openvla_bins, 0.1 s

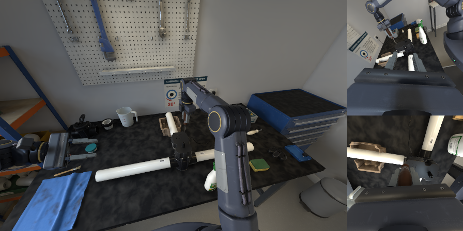R 74 23 740, 0 78 62, 43 56 -71, 27. L -301 122 452, 89 3 46, 17 90 -39, 42. Base. Camera 745, 0 -80 -60

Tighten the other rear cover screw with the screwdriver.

128 128 128 129 143 139 0 128 128 128 128 128 128 98 128 128 128
